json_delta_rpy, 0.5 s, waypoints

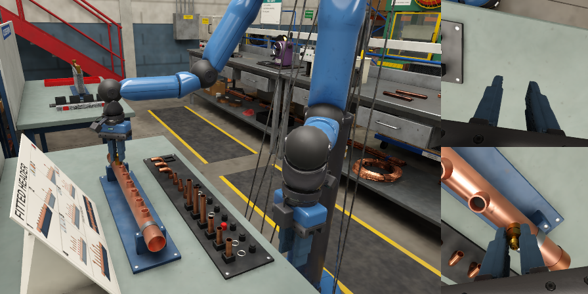R 590 -175 106, 0 0 -100, 86 -50 0, 18. L 320 456 128, 0 0 -100, -9 100 0, 32. Base. Camera 647 860 555, -36 -85 -38, -93 38 2

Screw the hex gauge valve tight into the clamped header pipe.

{"right": {"position": {"x": 1.1, "y": 0.1, "z": 0.7}, "rotation": {"roll": 0.0, "pitch": 0.1, "yaw": -23.2}, "grip": 0.11}, "left": {"position": {"x": 0.0, "y": 0.1, "z": -0.2}}, "base": {"forward": -0.1, "left": 0.0, "turn_left": 0.0}}
